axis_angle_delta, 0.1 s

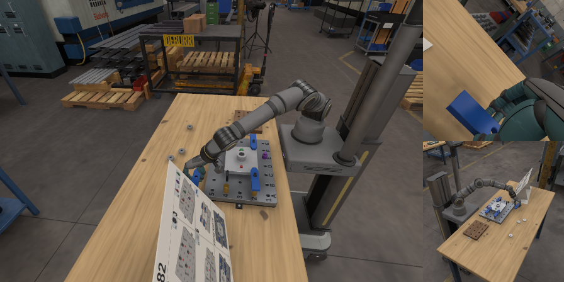R 550 370 49, 0 0 -100, 100 -1 0, 23, tips 12 19 104, 17 55 106, 3 56 105. Base. Camera 417 882 633, 10 -78 -61, -99 -12 -1

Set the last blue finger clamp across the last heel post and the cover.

position: -5.6 -0.5 3.9; rotation: -0.20 0.05 0.98 0.4; gripper: 0.8; thumb: 0.1 1.4 -0.3; index: 0.0 -0.9 -0.2; middle: 0.0 -0.4 -0.1
base: 0.0 0.0 0.0
